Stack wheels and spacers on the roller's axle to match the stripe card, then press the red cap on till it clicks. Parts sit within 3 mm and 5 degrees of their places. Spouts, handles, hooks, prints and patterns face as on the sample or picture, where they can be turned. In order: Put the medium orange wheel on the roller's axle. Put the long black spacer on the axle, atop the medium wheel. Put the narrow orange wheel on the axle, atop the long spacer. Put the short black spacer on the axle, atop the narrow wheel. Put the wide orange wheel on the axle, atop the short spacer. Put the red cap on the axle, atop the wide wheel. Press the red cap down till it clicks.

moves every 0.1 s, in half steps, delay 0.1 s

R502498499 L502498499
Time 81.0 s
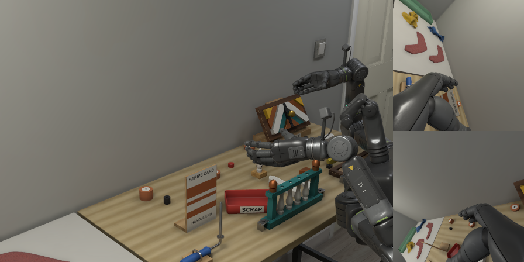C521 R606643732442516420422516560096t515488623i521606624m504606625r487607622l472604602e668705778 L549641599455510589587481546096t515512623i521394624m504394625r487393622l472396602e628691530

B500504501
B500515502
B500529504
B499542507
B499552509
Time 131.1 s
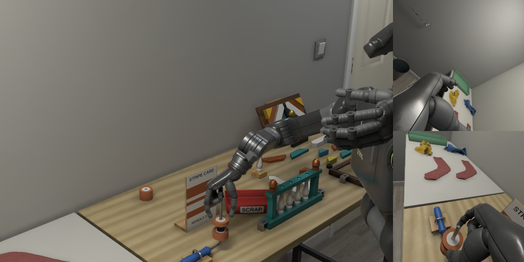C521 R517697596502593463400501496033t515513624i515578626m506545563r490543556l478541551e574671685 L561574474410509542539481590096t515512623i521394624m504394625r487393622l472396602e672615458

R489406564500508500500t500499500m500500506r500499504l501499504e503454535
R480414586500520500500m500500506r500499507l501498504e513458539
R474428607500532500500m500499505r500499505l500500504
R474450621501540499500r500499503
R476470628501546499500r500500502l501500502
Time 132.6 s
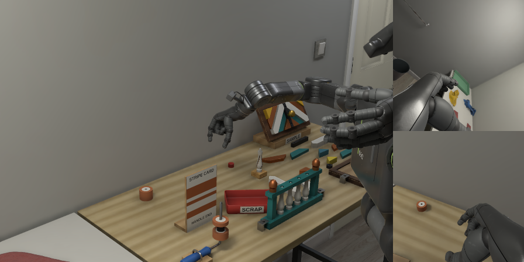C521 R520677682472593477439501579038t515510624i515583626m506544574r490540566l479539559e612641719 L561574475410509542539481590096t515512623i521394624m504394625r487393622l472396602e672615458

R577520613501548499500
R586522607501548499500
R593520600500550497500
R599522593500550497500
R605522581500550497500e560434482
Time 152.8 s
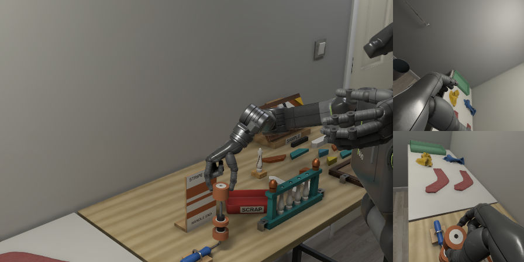C521 R517677594501592462400499496028t515515624i515572625m507545563r490543556l478542551e568661684 L561574474410509542539481590096t515512623i521394624m504394625r487393622l472396602e672615458

hold
hold
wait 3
R497500506
hold
hold
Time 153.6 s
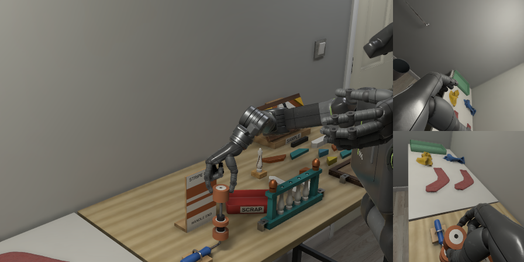C521 R517678594501592462400499496028t515515624i515572625m507545563r490543556l478542551e568661684 L561574474410509542539481590096t515512623i521394624m504394625r487393622l472396602e672615458

hold
R499502501
R500506503
R501508501
R501508501501500499500
R500510503
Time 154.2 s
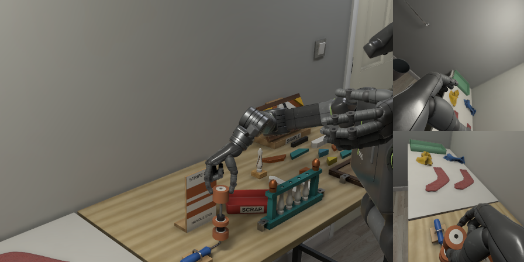C521 R517679595501592462400499496028t515515624i515572625m507545563r490543556l478542551e568661684 L561574474410509542539481590096t515512623i521394624m504394625r487393622l472396602e672615458

R499514501
R497522503
R499530501
R500542503
R500550503
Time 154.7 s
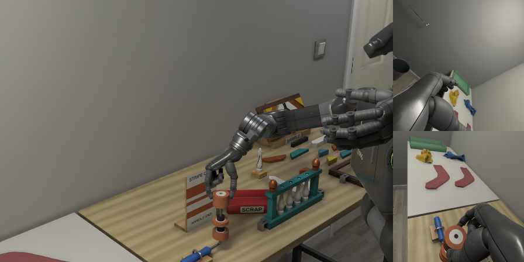C521 R517684595501593462400500496028t515515624i515572625m507545563r490543556l478542551e569663684 L561574474410509542539481590096t515512623i521394624m504394625r487393622l472396602e672615458

R497542503
R499526501
R499510501
hold
hold
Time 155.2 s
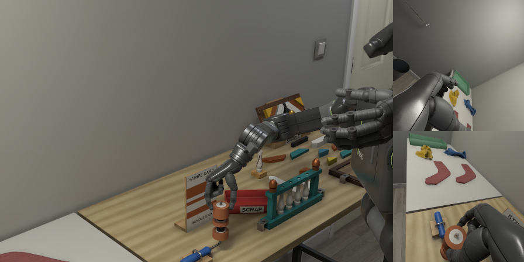C521 R517692595501593462400500496028t515515624i515572625m507545563r490543556l478542551e572667685 L561574474410509542539481590096t515512623i521394624m504394625r487393622l472396602e672615458

Rt500512499i501489498
Rt500504500i500496500
R499500501500502500500t500499500i500501500
R499498501t500499500i500501500
R499488504t500498500i500501500
R498472511t500498500i500502500
R495452531500498500500t500495500i500507500m500500502r500499501l500499501
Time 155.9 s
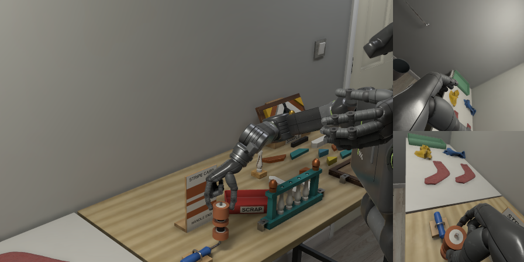C521 R517691595501593462400500497031t515513625i515575626m507545563r490543556l478542551e571667685 L561574474410509542539481590096t515512623i521394624m504394625r487393622l472396602e672615458

R495438553i500508500m500499506r500497503
R484432581500506500500t500498500m500498507r500498506l501498505
R472432603500516500500m500499507l501499504
R465446623500524500500t500501500m500500505r500500503e539466552
R463464633500528500500r500500502l500500502
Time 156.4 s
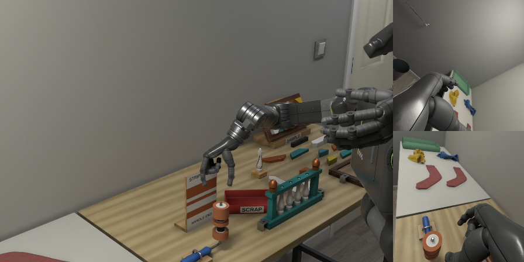C521 R514677609499593462400500501039t515509625i515583626m507543570r490540561l479540555e575658694 L561574474410509542539481590096t515512623i521394624m504394625r487393622l472396602e672615458

R469484638501530499500m500501502r500500502
R476494639501528499500r500500502l500500502
R485502642501528499500r500500502
R492510643501528499500r500500502l500500502
R502526639501528499500r500500502
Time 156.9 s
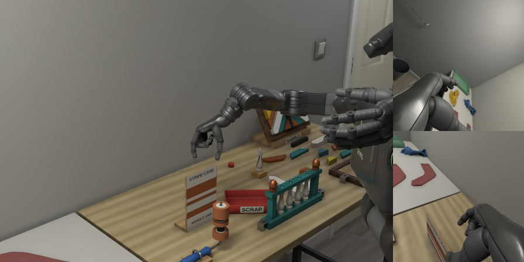C521 R507672644491593464403500526038t515510625i515583626m507544574r490540564l478540557e590651708 L561574474410509542539481590096t515512623i521394624m504394625r487393622l472396602e672615458

R509538637501528501500
R517546634501528501500l501500501
R523548631501526499500
R530550629501526499500
R535550626501526499500
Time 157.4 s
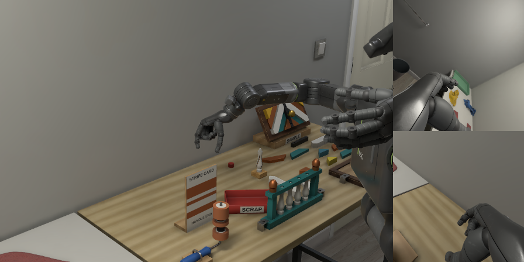C521 R510681678483593468412500548039t515510625i515583626m507544574r490540566l479539559e611643718 L562574475410509542539481590096t515512623i521394624m504394625r487393622l472396602e672615458

R544550626501526499500
R549550623501526499500
R558550620501526499500
R563548614501526499500
R569550611501526499500
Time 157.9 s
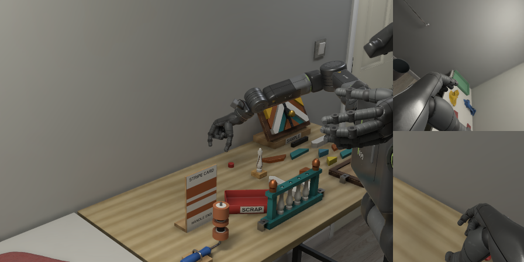C521 R522694710477594473425500566039t515510625i515583626m507544574r490540566l479539559e626629721 L562574475410509542539481590096t515512623i521394624m504394625r487393622l472396602e672615458

R569552602501524499500
R557556586501520499500
R540556565501514499500
R518548542501508499500
R503536520
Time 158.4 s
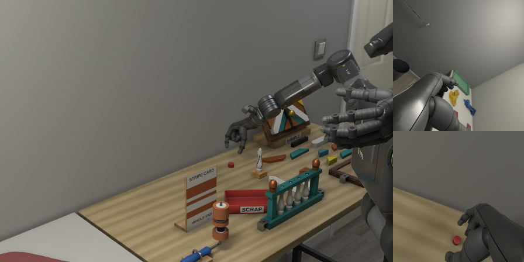C521 R537708734473594478438501579039t515510625i515583626m507544574r490540566l479539559e632622721 L562574475410509542539481590096t515512623i521394624m504394625r487393622l472396602e672615458

R496518504
R496506499
hold
hold
hold
